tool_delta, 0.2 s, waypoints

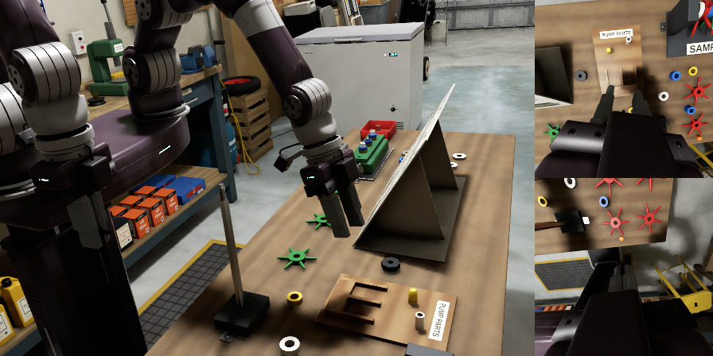R -272 307 556, 0 100 0, -37 0 -93, 5. L 94 416 705, 23 95 -21, -68 0 -73, 34. Base. Camera 1385, -4 40 91, 99 11 0

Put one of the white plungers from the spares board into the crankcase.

R501500500500500500495 L534498530500501500500 B500500500
